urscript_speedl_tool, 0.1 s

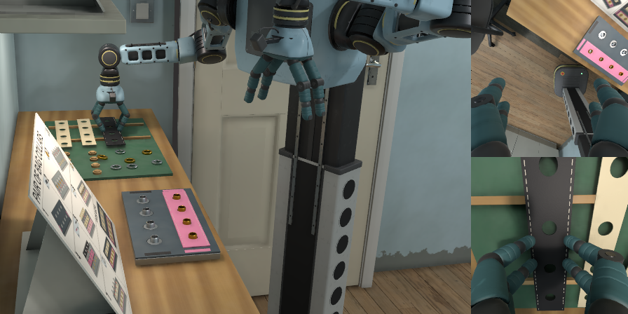R -360 603 1901, 0 100 0, -96 0 -28, 36, tips 19 -26 130, 19 26 130, -19 26 130, -19 -26 130. L 99 284 1084, 0 100 0, -72 0 69, 112, tips 19 66 131, 19 -66 131, -19 -66 131, -19 66 131. Base. Camera 1494, 2 34 94, 100 -5 0

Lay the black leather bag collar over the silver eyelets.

speedl(in_tool([-0.001, 0.002, -0.039, 0.00, 0.00, 0.00]), a=5) # right
rq_move(206) # right
set_thumb([0.000, 0.010, 0.000]) # right
set_index([0.000, -0.010, -0.010]) # right
set_middle([0.000, -0.020, -0.010]) # right
set_ring([0.000, 0.020, -0.010]) # right
speedl(in_tool([0.000, 0.000, 0.000, 0.00, 0.00, 0.00]), a=5) # left
rq_move(0) # left
set_thumb([0.000, 0.000, 0.000]) # left
set_index([0.000, 0.000, 0.000]) # left
set_middle([0.000, 0.000, 0.000]) # left
set_ring([0.000, 0.000, 0.000]) # left
set_base([0.000, 0.000, 0.00])
